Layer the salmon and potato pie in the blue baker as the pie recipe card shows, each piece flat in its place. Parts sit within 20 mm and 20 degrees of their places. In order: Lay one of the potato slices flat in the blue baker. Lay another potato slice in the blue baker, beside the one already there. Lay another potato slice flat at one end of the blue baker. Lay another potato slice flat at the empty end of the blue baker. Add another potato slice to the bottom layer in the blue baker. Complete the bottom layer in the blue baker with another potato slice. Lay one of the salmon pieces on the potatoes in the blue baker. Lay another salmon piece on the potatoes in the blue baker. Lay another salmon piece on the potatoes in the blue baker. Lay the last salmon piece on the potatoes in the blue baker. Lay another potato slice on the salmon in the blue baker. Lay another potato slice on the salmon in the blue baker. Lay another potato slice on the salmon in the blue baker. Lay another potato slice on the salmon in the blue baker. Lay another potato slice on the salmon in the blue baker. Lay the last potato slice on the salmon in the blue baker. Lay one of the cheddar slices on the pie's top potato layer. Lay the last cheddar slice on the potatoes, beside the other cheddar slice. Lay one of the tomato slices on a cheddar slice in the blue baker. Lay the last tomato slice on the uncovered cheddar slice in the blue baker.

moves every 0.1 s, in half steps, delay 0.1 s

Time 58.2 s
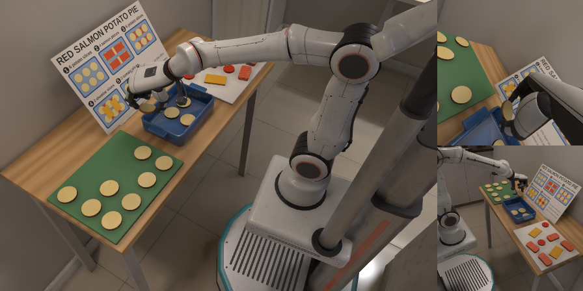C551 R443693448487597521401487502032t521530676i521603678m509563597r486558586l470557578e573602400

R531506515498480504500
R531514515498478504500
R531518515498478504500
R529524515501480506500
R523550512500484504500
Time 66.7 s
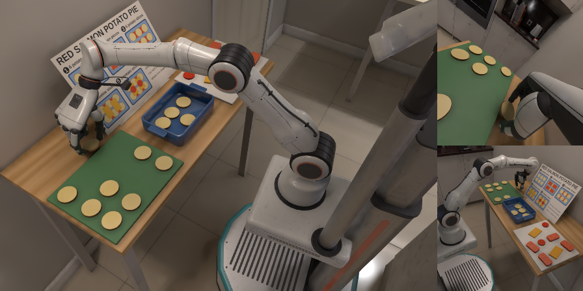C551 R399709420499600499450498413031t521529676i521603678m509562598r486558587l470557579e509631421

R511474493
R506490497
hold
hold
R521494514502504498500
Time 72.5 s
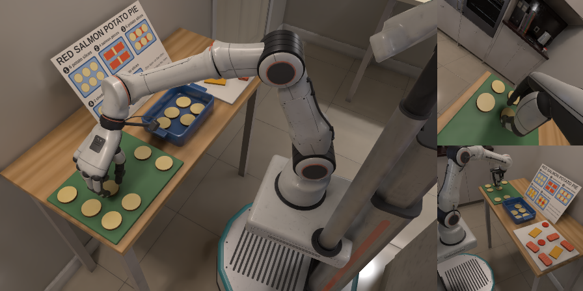C551 R425708379499600499451499413015t522541676i523592678m508562606r486557594l470555585e534610404

R516524499m499500500
R504522504i501501500
R483514514m498500500
R456506528i501501501
R434502542i499501501m500500499
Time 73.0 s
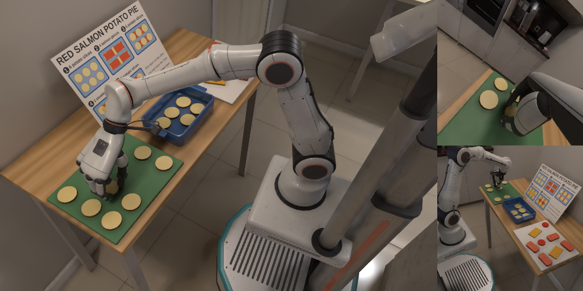C551 R425712380499600499451498413015t522541676i524592678m507562606r486557594l470555585e533610404

R418502552t500501500i499501500r500500499l500500499
R414502552t500503500i499498499m502500496r500500496l500501497
R414500552i499497499m501500495l501500496
R420500549r500500496l501501496
R435502540m501500496r500501496l501501497
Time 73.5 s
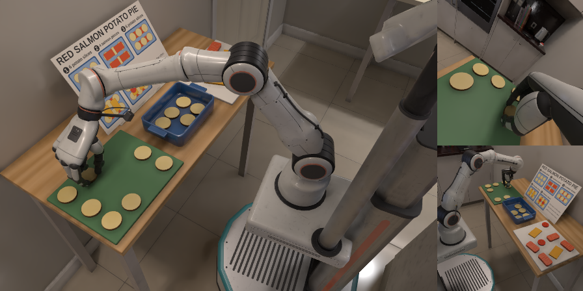C551 R404713392500600498451499413013t522542676i524592678m508562602r486557591l470556582e514623410

R454500528t499493501i498506501m500499505r500500503l500500503
R477498514t499486501i497513501m501499505r500500503l500498504
R495498507t499478500i498517500
Rt499478500i499513500r500500502l500500502
Rt500483499
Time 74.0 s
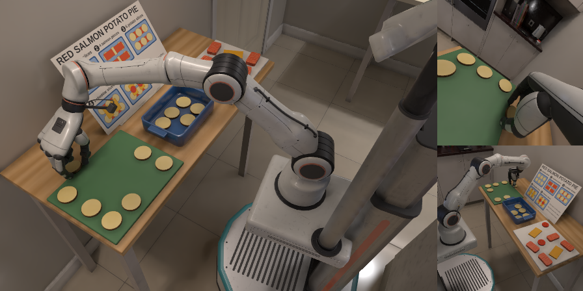C551 R393713398500600499451499413028t521532677i521601678m509561605r486557592l470555584e505632413

Rt500490499
Rt500496500
R500498502t500506501
R496498504t500509501
R493498507
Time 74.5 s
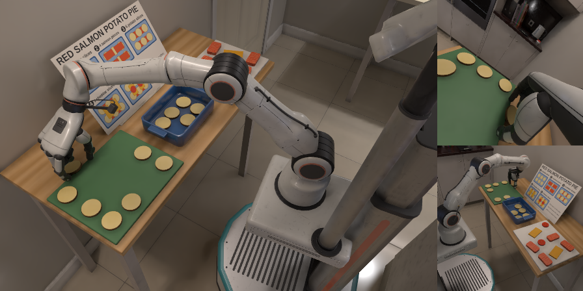C551 R393713399499600499451498413047t521516676i521608678m509561605r486557593l469555585e505632413

R491498507t500504500i500497500l501500499
R489500507t500503500i500500499l501500500
R487500509
R487500509i500502500
R489504509
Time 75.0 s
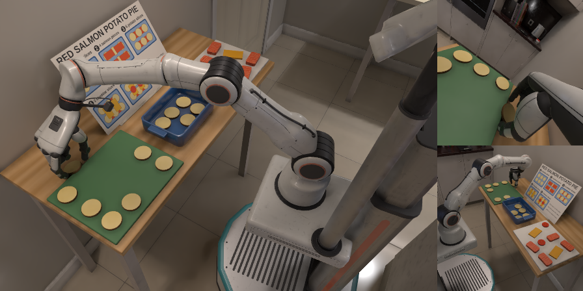C551 R389713400499600499451499413038t522524677i521607678m509561605r486557593l470555585e502636414

R495508507
R498510502
R502510500
R502506500
hold
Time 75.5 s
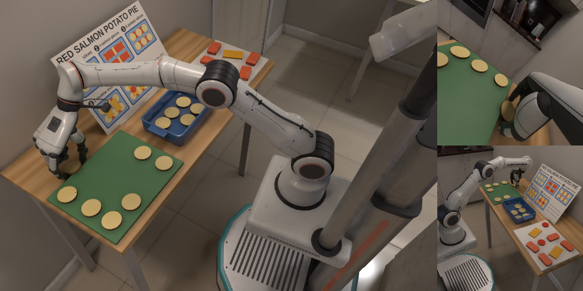C551 R387716401499600499451498413039t522525677i521609678m509561605r486557593l470555585e500639415

Rt500504500i500497500
Rt500506500i500495500
Ri500495500
Rt500506500i500495500
Rt500501500i500499500
Rt500505499i500495499m500500498r500500498l500500498
R502498502t500506499m500500496r500500496l500500497
R502490502m500500495l500500496
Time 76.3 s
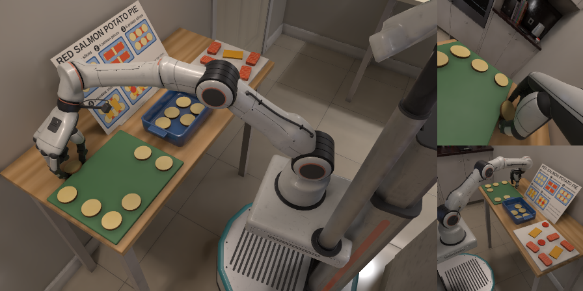C551 R387716401499600499451499413033t522528677i521605678m509561605r486557593l470555584e500639415

R502478500m500500496r500501496l501501497
R506460499m500501496l501501497
R510448497r499501497l500501498
R515446493r499501498l500501498
R517456490
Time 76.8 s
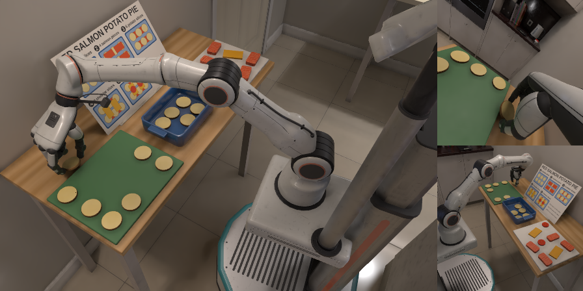C551 R388709401499600499451498413031t521530677i521604678m509562598r486558587l470557579e502637414

R514474495
R508490499
hold
hold
R519492510500506496500
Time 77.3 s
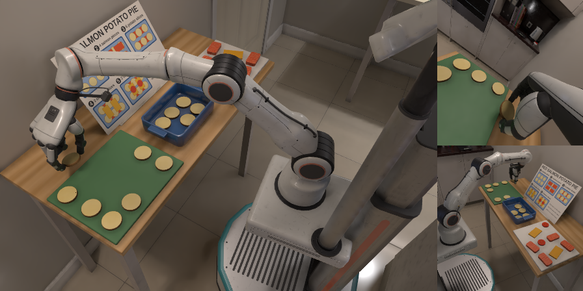C551 R391703400499600499451498413031t521530677i521604678m509562597r486558586l470557578e505633413

R538488523497512494500
R564478540495522492500
R587474554495528490500
R600468561495532488500
R604468565493534487500
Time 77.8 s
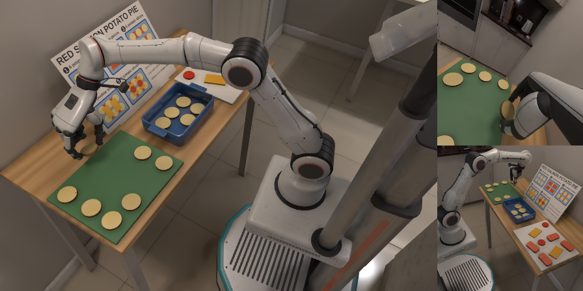C551 R406699409505600495436499423031t521530677i521604678m509562597r486558586l470557578e516622415

R604468565493532485500
R606470567493532485500
R606470567491532487500
R606468567491532487500
R606470567491532487500
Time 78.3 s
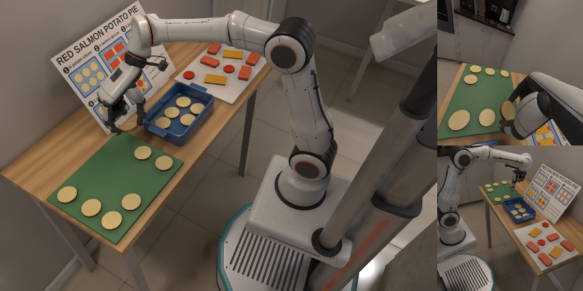C551 R434691427512598484415501448031t521530677i521604678m509562597r486558586l470557578e541608415

R604476565489532487500
R602498561489530487500
R594522558489528489500
R570554544493520491500
R545576528495512494500
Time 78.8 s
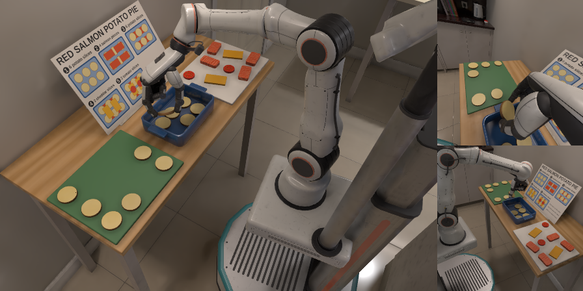C551 R460691442512594470404504474031t521530677i521604678m509562597r486558586l470557578e558603411

R521586512
R510584505500502496500
R504564502502500498500
R502546500
R502522500t500502500i501498500m500500501r500500501l501499501
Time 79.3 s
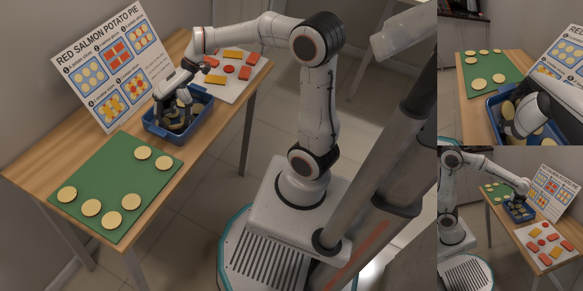C551 R465711445514593467403506477031t521530677i521604678m509562597r486558586l470557578e555604416

Rt500497500i501502500m500499505r500500503l500499502
Rt500495500i500504500m500500508
Rt500495500i500504500m500500507r500500503l500500502
Rr500500503l500500502
Rr500500503l500500502
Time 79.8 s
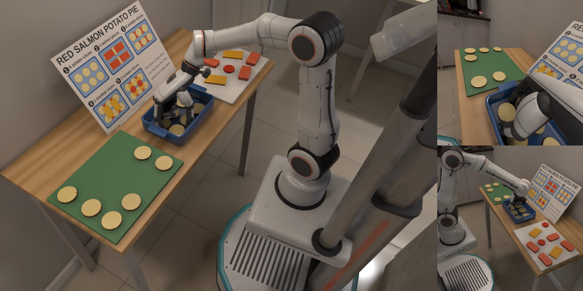C551 R465713445514594468403506477038t521525677i521608678m509562605r486558590l469556581e554605416

Rr500500503l500500502
Rl501500502
Rr500499502
Rl501499501
Rl501499501
hold
R500496500
R500478500
R504458502t500504500i500498500
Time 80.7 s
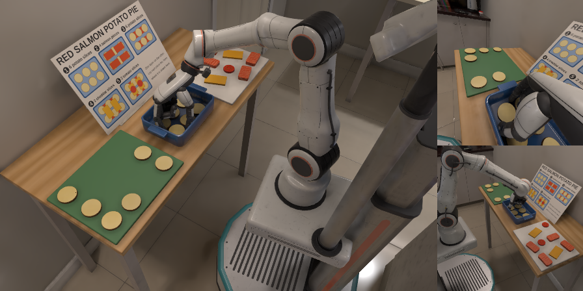C551 R465712445514594468403507477039t521524677i522608678m509562606r486557594l470555584e554605416

R518438518502504502500t500506500i500495500
R533428537504508502500
R554442563508512503500t500502500i500499500
R572464586510514503500t500504499i500497499m500500497r500501497l500500498
R581488595510516503500t500501500i500498500m499500500r500500499l500500501
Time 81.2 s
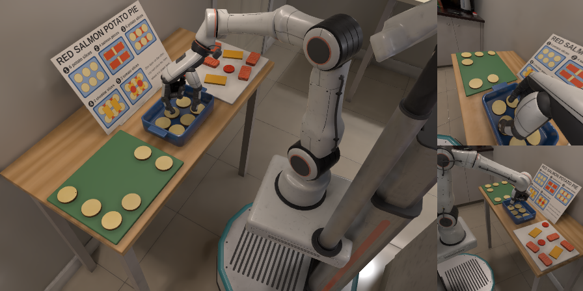C551 R473697456509596472401505485032t521530677i522604678m509562606r486557594l470555584e562603411

R581500595510516501500t500503500i500497500m500500499r500500499l500500499
R583506597512516501500t500502500m500500497r500500497l500501498
R583506599514516501500t500499500i499500500m500500501r500500501l500500501
R583506597514516501500
R581506597514518499500l501500502
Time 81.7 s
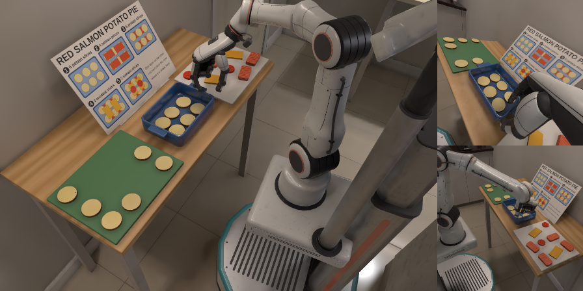C551 R494697482501598481400501501028t521532677i521602678m509562604r486557592l469556584e567602410

R581506595514518499500
R581506595514516499500t500499500
R583508597516516499500
R579510595516516497500
R576518592514516497500
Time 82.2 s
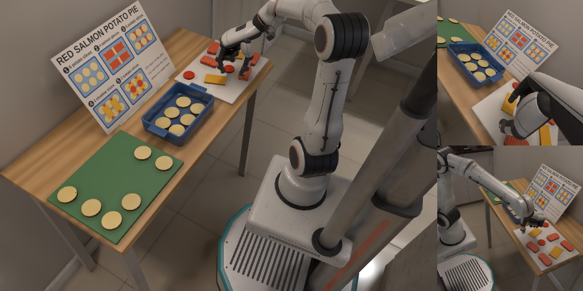C551 R515699509498600493401499517030t521530677i521603678m509562605r486557594l470556585e568603416

R565526580512514499500
R545536552510508499500
R522538524506504497500
R507524505
hold
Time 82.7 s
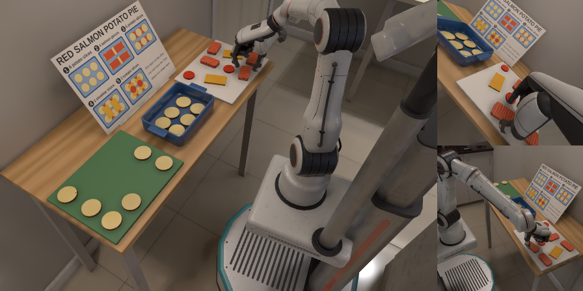C551 R527707524498600499403498525030t521530677i521603678m509562605r486557594l470556585e570605426

hold
hold
R500500500502500500500
hold
R500502500
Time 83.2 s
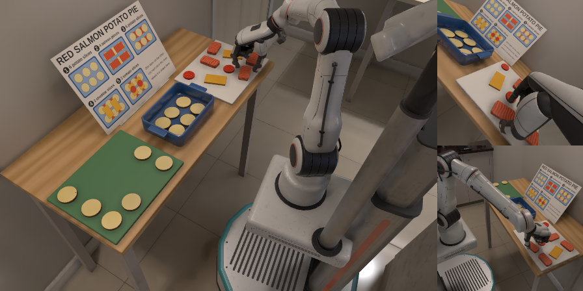C551 R527707525498600500403498525030t521530677i521603678m509562605r486557594l470556585e570605426

R500504500
R500508500
R500508500
R498510498
R498510498
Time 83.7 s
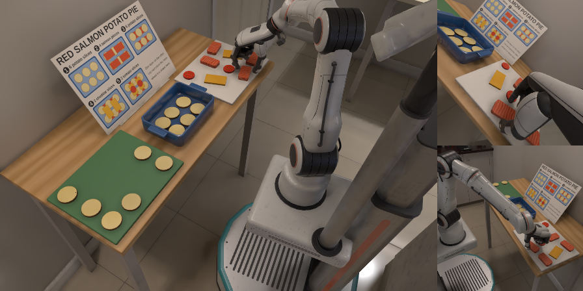C551 R527709525498600500403498525030t521530677i521603678m509562605r486557594l470556585e569606427

R500508500
R500508500
R500510500
R500510498
R500508498
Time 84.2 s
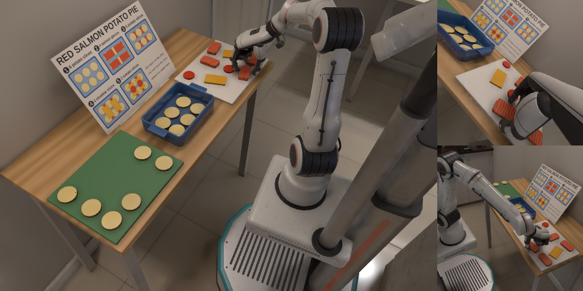C551 R527712525498600500403498525030t521530677i521603678m509562605r486557594l470556585e569606428

R500508498
R500510498
R500498498
hold
hold
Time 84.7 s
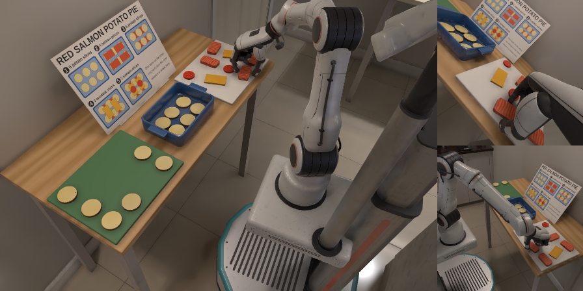C551 R527713525499600500403499525030t521530677i521603678m509562605r486557594l470556585e569606429

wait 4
Rt500503500i500498500
Rt500508500i500492500
Rt500512500i500489500
Rt500502500i500496500
Rt500504499i500496499m500500498r500500498l500500498
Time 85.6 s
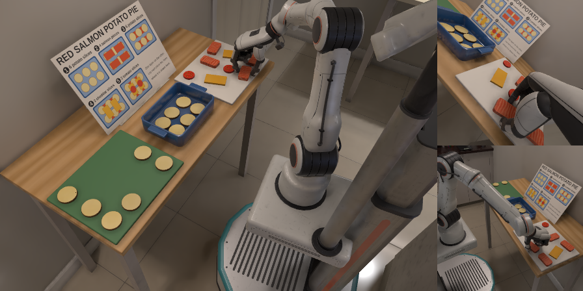C551 R527713525498600500403498525022t521536677i521598678m509562605r486557594l470556585e569606428

Rt500505499i500495499m500500496r500500496l500500496
Rm500500495r500500496
R502492498m500500495r500500496l500500496
R500480498i501496499m500500496r500501497l500501497
R500462498
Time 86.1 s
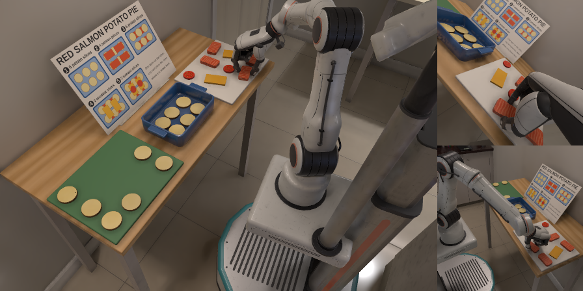C551 R527712525498600500403498525020t521538677i521596678m509562599r486557589l470556580e569606428

R500448500m500500498r499502498
R500448500i500496499
R500456500
R500474498
hold
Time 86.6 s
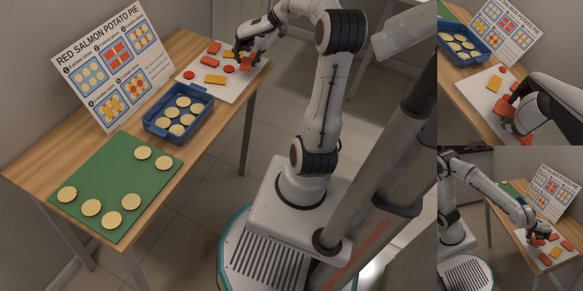C551 R527700525498600501403498525020t521538677i521596678m509562597r486559586l469557578e570605424

hold
hold
hold
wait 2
R498500496
hold
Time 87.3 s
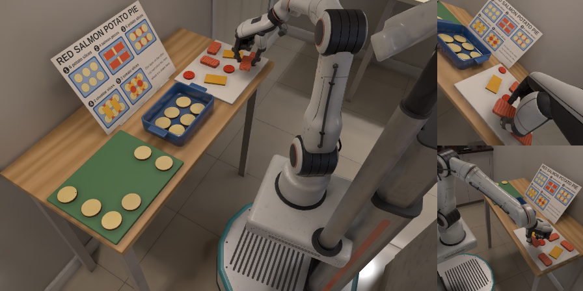C551 R527700525498600500403498525020t521538677i521596678m509562597r486559586l469557578e570605424

R500498498
hold
hold
hold
R486496483500502498500
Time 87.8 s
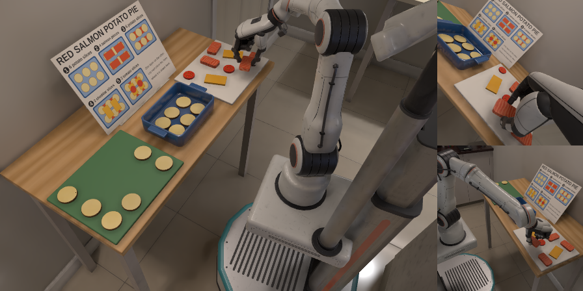C551 R527700525498600500403498525020t521538677i521596678m509562597r486559586l469557578e570605424

R471494462500504496500
R446492435499506492500
R430492412497508490500
R417492399497510490500
R414492393497510490500
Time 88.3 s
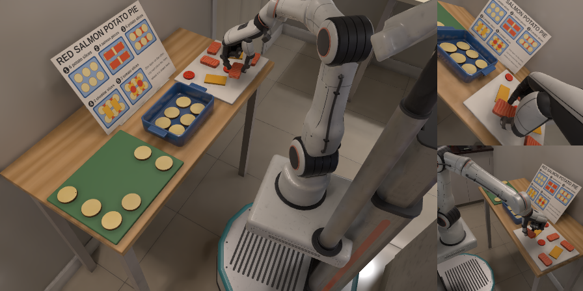C551 R514699509505600498405505531020t521538677i521596678m509562597r486559586l469557578e569602412

R412490393497510490500
R414490395495508490500
R414492395495508490500
R414494395495510490500
R412492393493510493500
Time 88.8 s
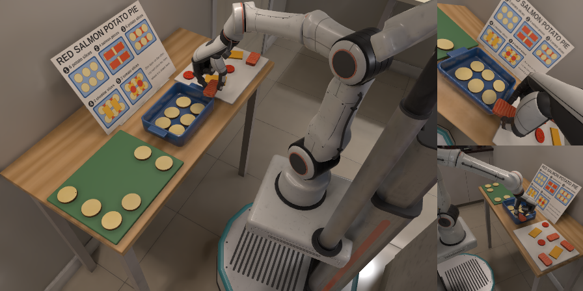C551 R492697480516599495409516539019t521538677i521596678m509562597r486559586l469557578e574602397

R414494397493510493500
R417500401493510493500
R421510407493510493500
R439532423493508495500
R457552444494506497500
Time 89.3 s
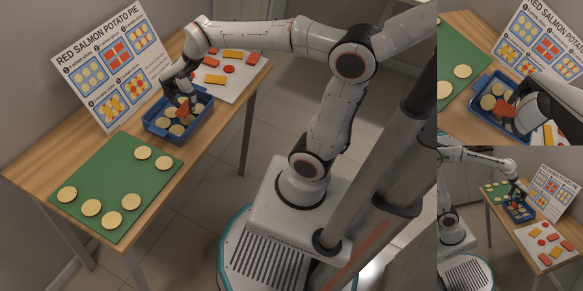C551 R470698453524597489415526547019t521538677i521596678m509562597r486559586l469557578e573602399

R480554474
R495544494
R502526502t500502500i500498500m500500502r500499501l501500501
Rt500499500i500501500m500499504r500500503l500500502
Rt500496500i500503500m500500508r500501505l500500504
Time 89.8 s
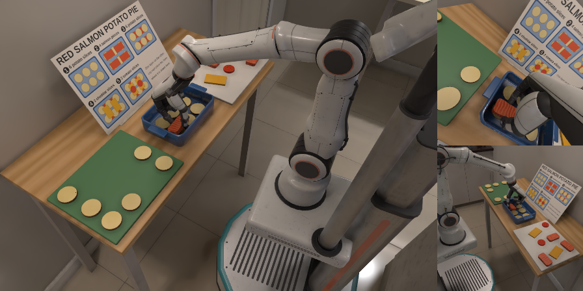C551 R466709447525596487417528548020t521538677i521596678m509562598r486558587l469557579e567602403

Rr500501504l500500502
Rm500500503r500500503l500500502
Rm500501502r500499502l501500502
hold
Rr500499501l501499501
Rr500499501l501499501
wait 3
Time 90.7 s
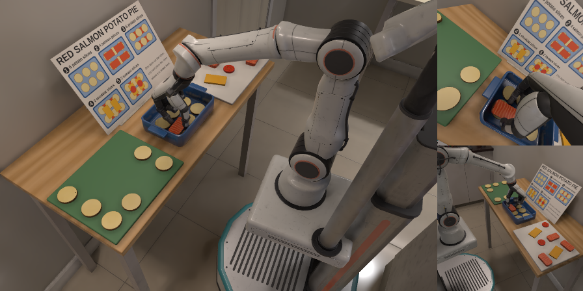C551 R466709447524596486417528548025t521534677i522599678m509562606r486557594l470556584e567602403

hold
R502500502
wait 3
R502476500
R503454506500504502500t501497500i500503500
R511440535502516504500t501496500
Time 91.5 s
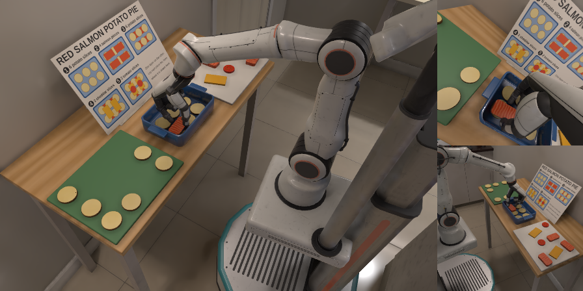C551 R466706448524596486417528548025t521534677i522599678m509562606r486557594l470556584e568602402

R522444568502532504500
R529462600505546506500
R535484619509556507500
R540498627510560505500
R540504629510562505500
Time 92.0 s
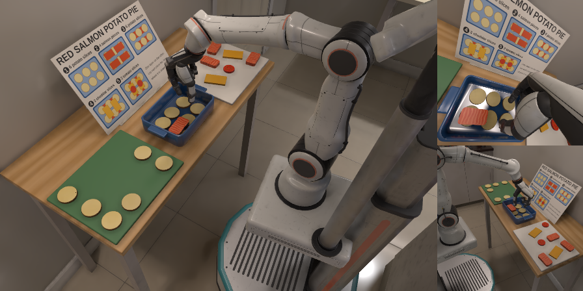C551 R472696471512598483440521577031t522530677i522602678m509562606r486557594l470556584e570602401

R538506629512562503500
R538506629514562503500
R536506627516562501500
R536508627516562499500
R536508629516562497500
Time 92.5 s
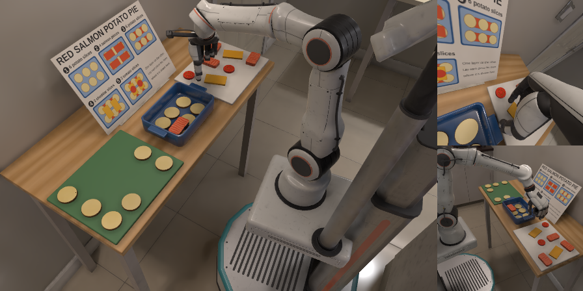C551 R481698506500599488492512599031t522530677i522602678m509562606r486557594l470556584e561603410

R536510627516560495500
R533518620516558495500
R530528608514552495500
R521536572512536495500
R509538537508518495500
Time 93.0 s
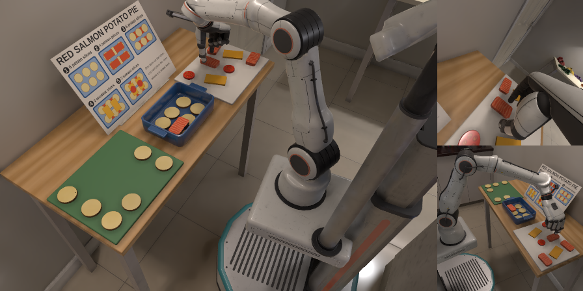C551 R489703538499600499543502590031t522530677i522602678m509562606r486557594l470556584e547610429

R503524510
hold
R502498498502500500500
hold
hold
hold
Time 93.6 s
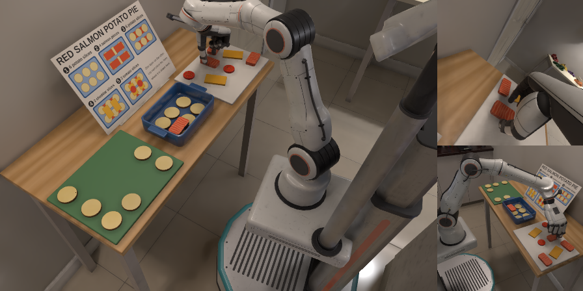C551 R490707541501600501547499588031t522530677i522602678m509562606r486557594l470556584e543613434

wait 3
R502500498500502500500
R502504498
R500508498500502500500
R502510500
R502508500500502500500
R502508500
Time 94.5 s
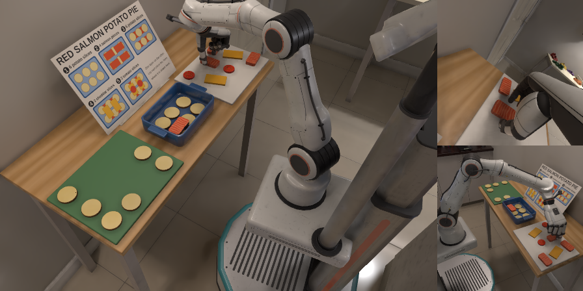C551 R490709541501600501548499588031t522530677i522602678m509562606r486557594l470556584e542614435

R502508500500502500500
R502508500
R502508498
R502508498
R500508498
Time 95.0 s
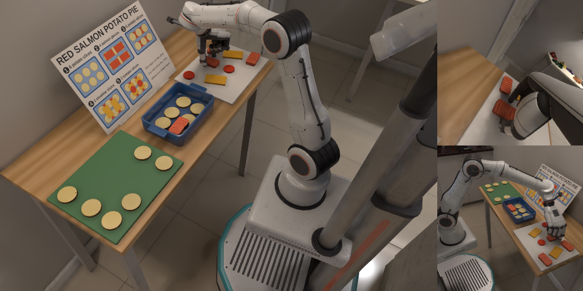C551 R490712541501600501549499587031t522530677i522602678m509562606r486557594l470556584e541614436

R500508498
R502508498
R502498498
hold
hold
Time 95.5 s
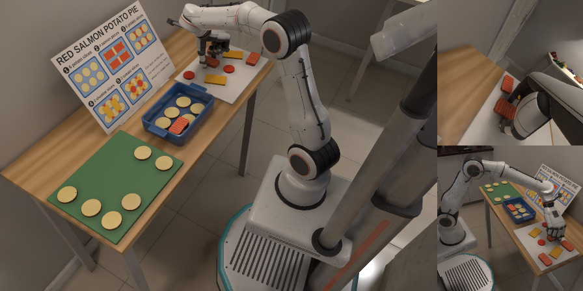C551 R490713541501600500549499587031t522530677i522602678m509562606r486557594l470556584e541615436

hold
hold
Rt499500500
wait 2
Rt500503500i500498500
Rt500509500i500493500
Rt500512500i500489500
Rt500502500i500498500m500500499
Rt500504499i500496499m500500496r500500497l500500498
